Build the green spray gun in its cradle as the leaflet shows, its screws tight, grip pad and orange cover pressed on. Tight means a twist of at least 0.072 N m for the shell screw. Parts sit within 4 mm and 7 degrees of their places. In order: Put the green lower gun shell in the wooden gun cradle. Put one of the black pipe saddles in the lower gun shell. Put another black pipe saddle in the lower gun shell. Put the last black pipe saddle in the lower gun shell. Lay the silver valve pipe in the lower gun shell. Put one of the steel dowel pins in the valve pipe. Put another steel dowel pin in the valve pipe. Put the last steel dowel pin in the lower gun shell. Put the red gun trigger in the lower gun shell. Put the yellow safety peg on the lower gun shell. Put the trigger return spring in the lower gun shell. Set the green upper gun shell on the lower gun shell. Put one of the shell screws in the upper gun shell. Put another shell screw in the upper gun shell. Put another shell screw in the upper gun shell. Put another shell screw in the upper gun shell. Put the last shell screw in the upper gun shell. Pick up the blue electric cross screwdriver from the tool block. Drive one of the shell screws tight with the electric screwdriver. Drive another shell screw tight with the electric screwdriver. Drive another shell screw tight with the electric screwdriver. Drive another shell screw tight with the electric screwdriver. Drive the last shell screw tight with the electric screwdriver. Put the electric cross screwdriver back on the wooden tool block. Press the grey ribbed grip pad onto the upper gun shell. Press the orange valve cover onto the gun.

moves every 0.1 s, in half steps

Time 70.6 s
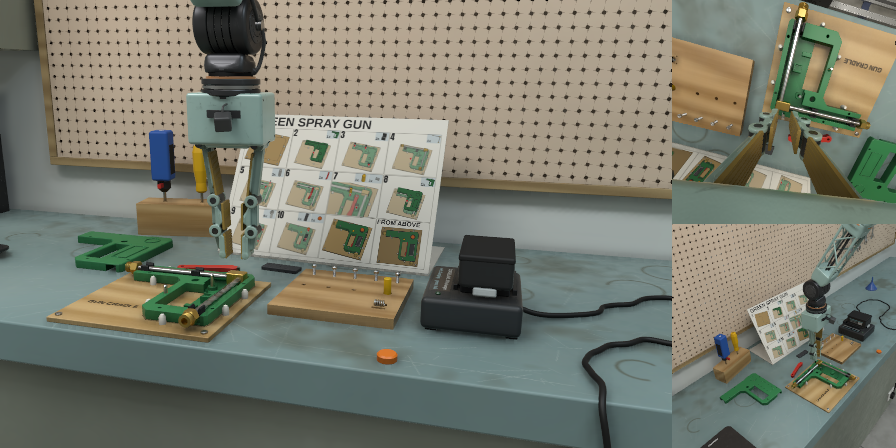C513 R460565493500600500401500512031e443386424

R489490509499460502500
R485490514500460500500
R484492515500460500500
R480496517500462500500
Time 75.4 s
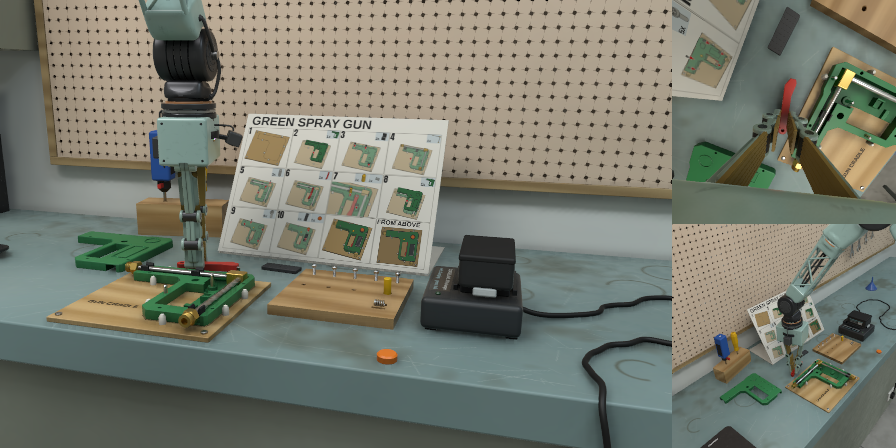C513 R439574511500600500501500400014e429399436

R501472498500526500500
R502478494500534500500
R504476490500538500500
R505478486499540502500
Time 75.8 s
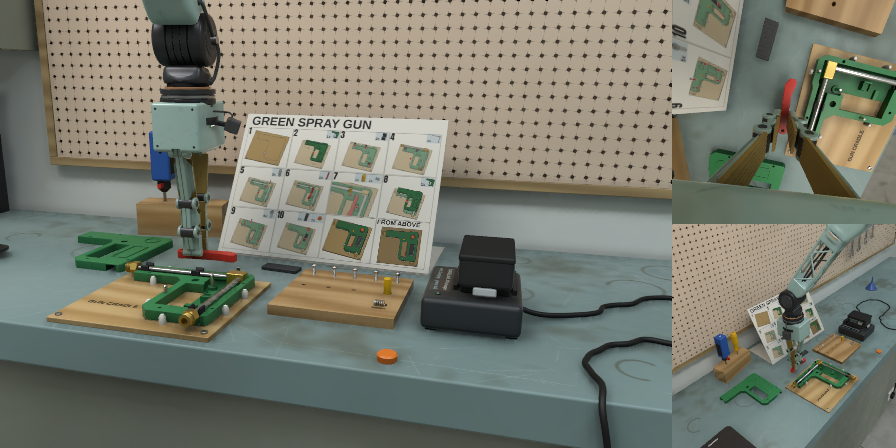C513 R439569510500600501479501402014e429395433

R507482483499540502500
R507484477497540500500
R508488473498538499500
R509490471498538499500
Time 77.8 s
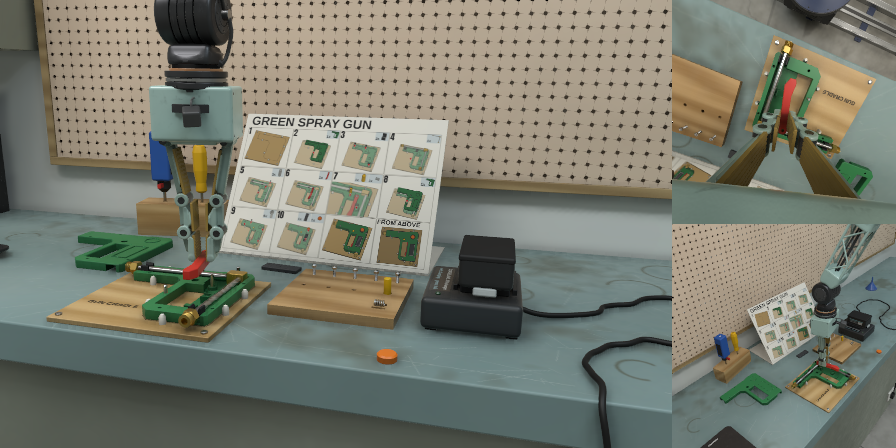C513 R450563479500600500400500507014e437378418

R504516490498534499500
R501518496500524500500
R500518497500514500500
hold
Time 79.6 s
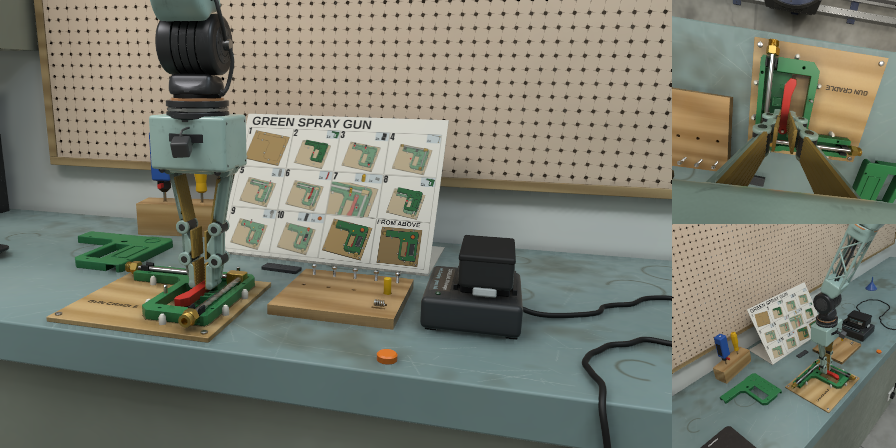C513 R450573477500600500403500525014e438384423

hold
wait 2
R500500500500500500510
R500500500500500500508
hold
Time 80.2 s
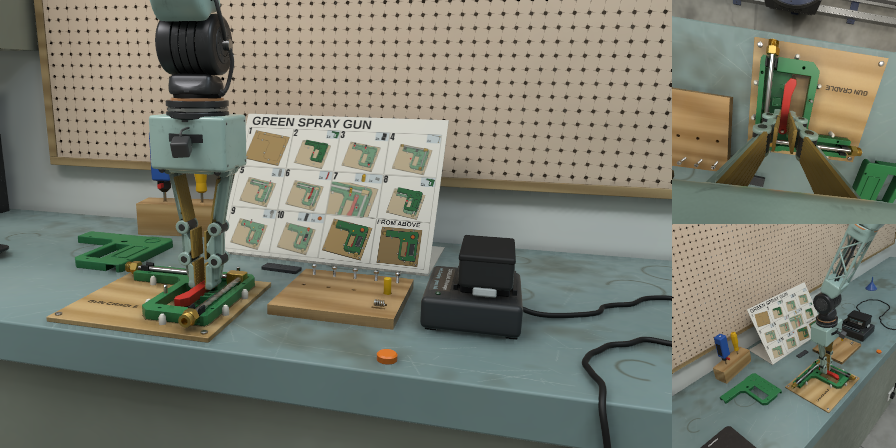C513 R450573477500600500403500525016e438384423

hold
R500498500
R500478500
R506458500
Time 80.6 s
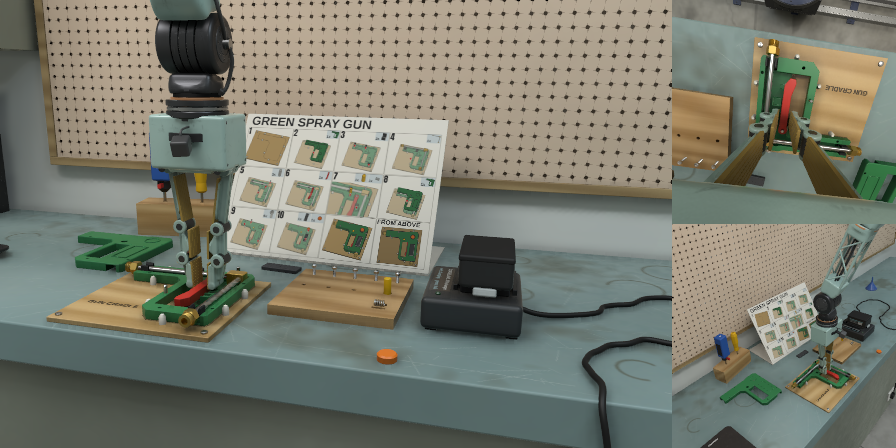C513 R450571477500600500403500525022e438383422

R533448499502490501500
R562458502500478500503
R591474500500474500503
R601488501500474500500
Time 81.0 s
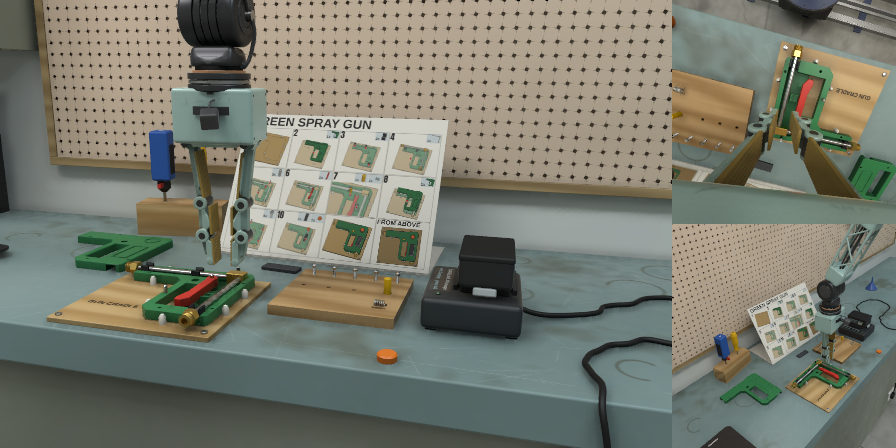C513 R461563478500600500401500514025e444378416

R608496502500474500500
R608496502498474499500
R608496502500474497500
R609496500500474497500
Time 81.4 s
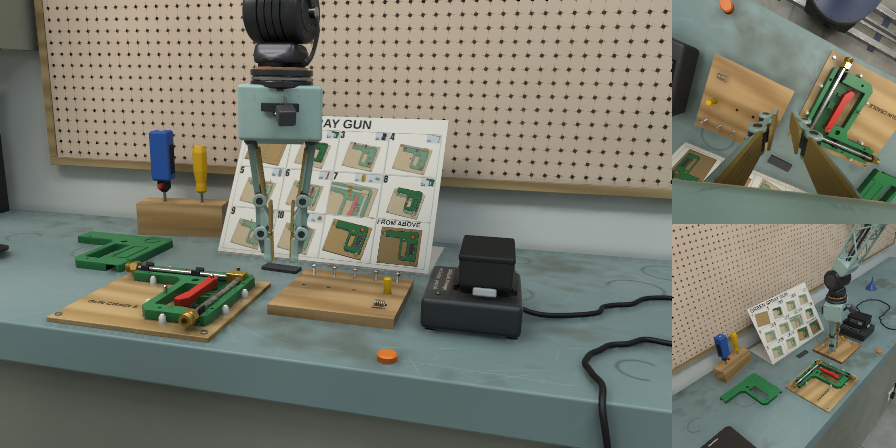C513 R483562478499600500400499495025e458381414

R609494500500474497500
R608494502500474497500
R606496500501474496500
R605498499503476497500
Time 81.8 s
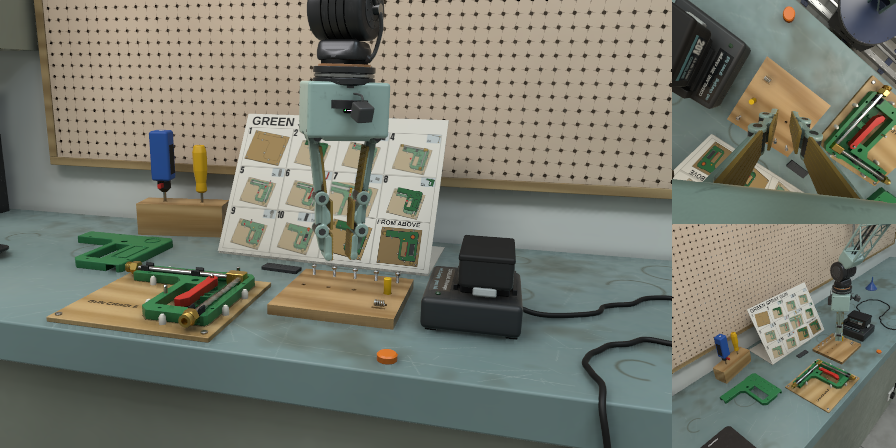C513 R505560478499600499403499476025e471385412

R595506501503476497500
R579516501500478497500
R544528501500484497500
R516528500501492496500
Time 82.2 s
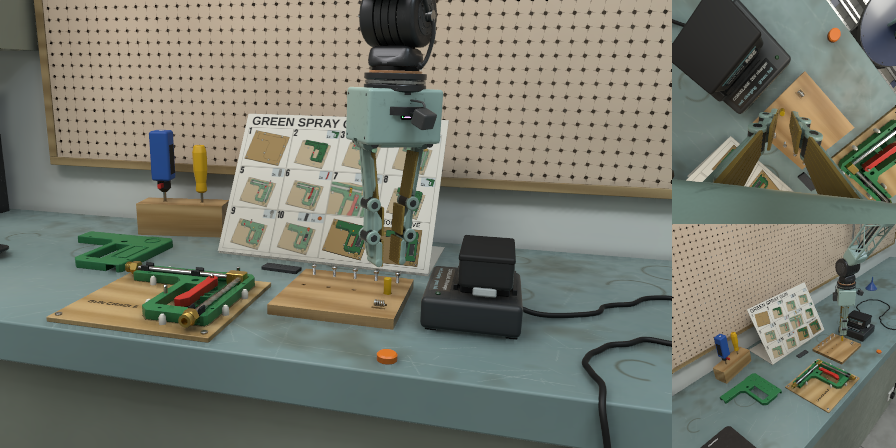C513 R521563478498600500408498462025e481391411

R500518500
hold
hold
hold
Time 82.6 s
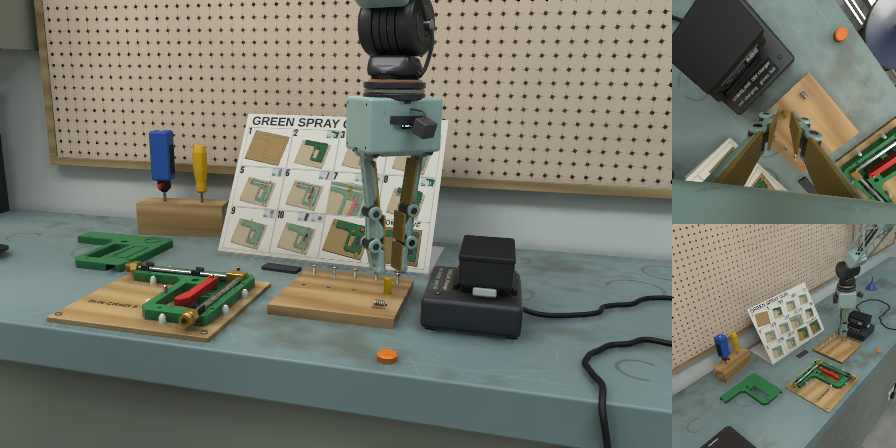C513 R521565478500600500408500461025e481392412

hold
R500502500
hold
hold
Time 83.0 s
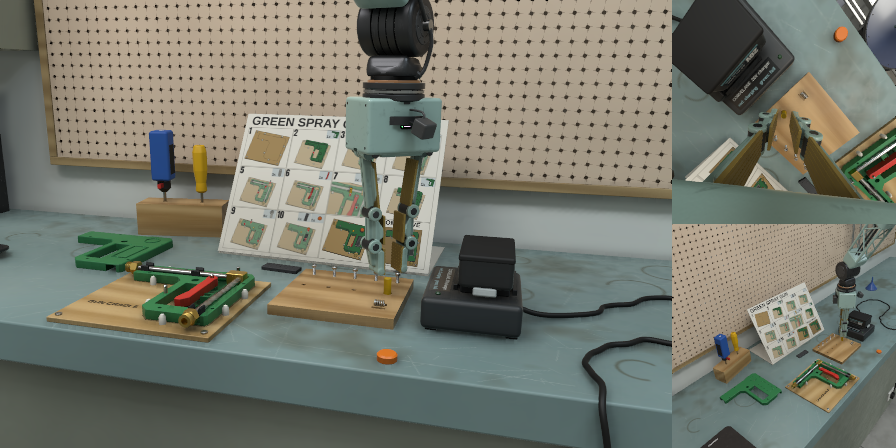C513 R521566478500600500408500461025e481392412

hold
R500506500
R500516500
R500526500
R502530501
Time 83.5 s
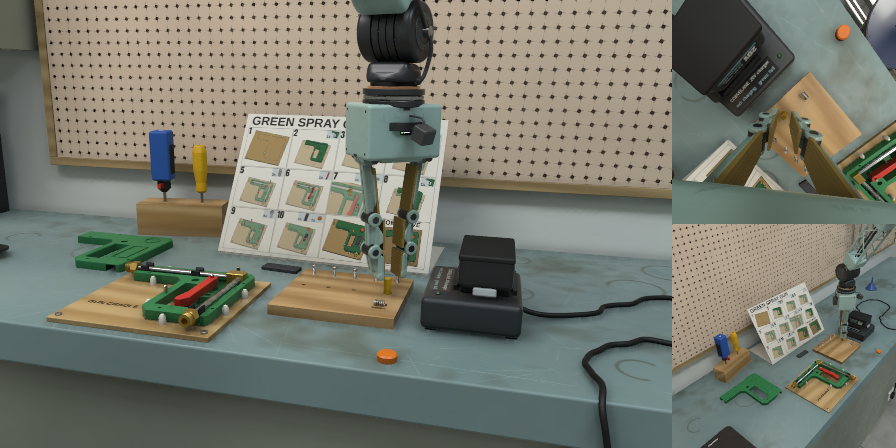C513 R521569478500600500408500461025e481393413

R502520501
hold
hold
R498498499500500500475
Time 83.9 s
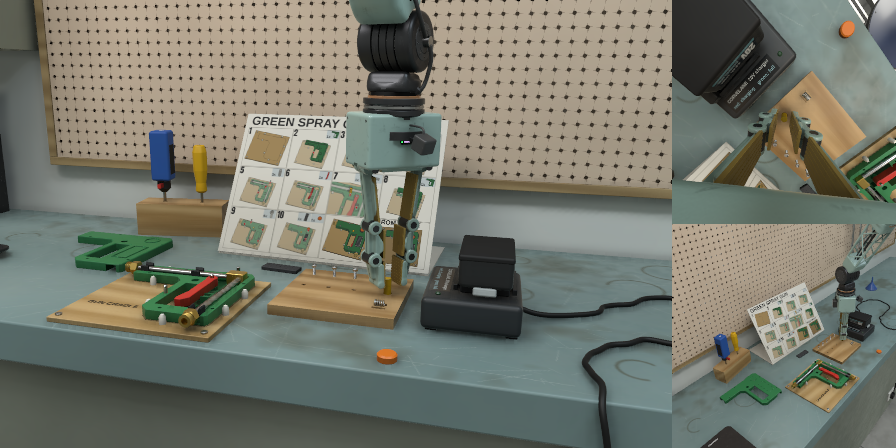C513 R521571478500600500408500461025e482395414

hold
R500500500
hold
hold
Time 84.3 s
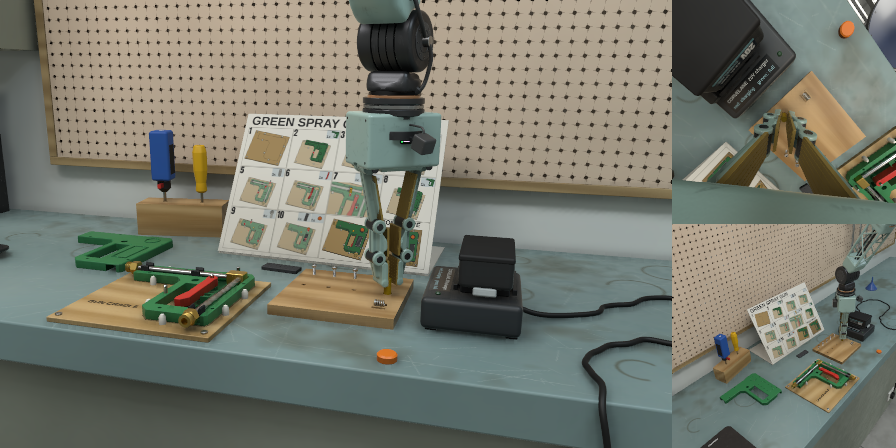C513 R521571478500600500408500461011e482395414

hold
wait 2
R500478500
R494456500500498500500
R469440502500488500500
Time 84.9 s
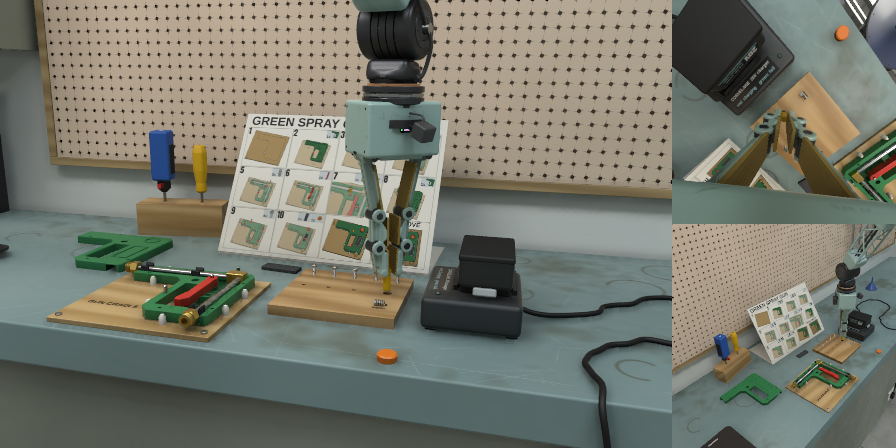C513 R521565478500600501408500460011e481392412

R439448505500478500500
R407468509497474500500
R394486511497476500500
R385502513499476502500
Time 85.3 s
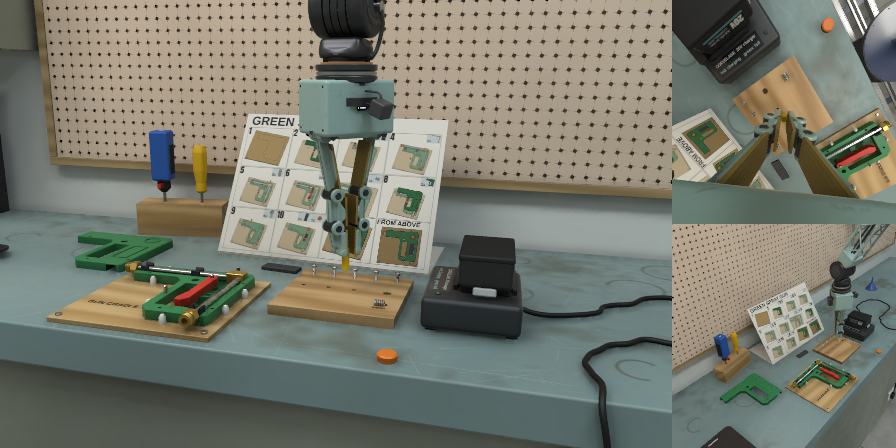C513 R502560480501600500417501444011e469384412

R384500510499476502500
R384500510500476503500
R384500510499476504500
R384500510499476504500
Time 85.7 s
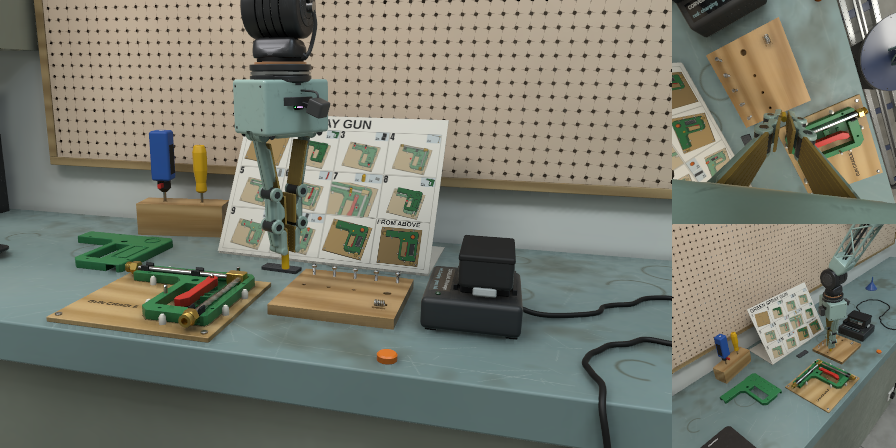C513 R478560482501600500428501431011e455381415

R385500513499476504500
R385500513500476503500
R387502510500478503500
R394506508500478503500
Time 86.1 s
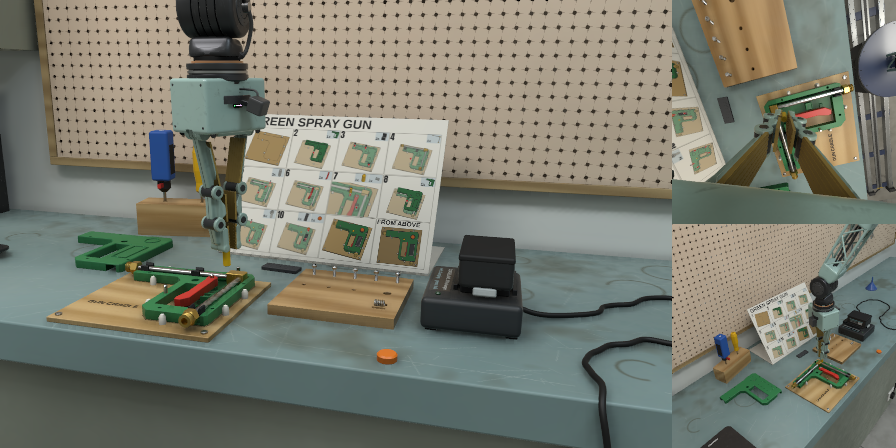C513 R455560484502600500440501420011e440379417

R407514509500478503500
R441524507499484504500
R475530502499490504500
R497524500
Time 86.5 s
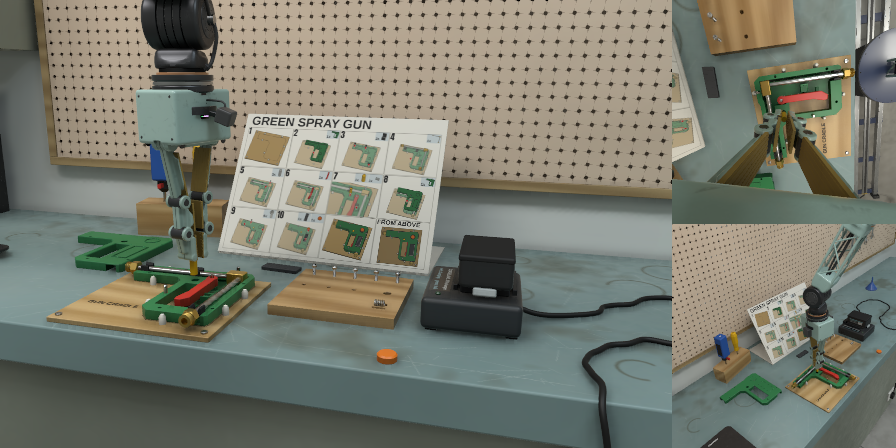C513 R444565485501600499449500414011e432381421

hold
R502498501
hold
hold
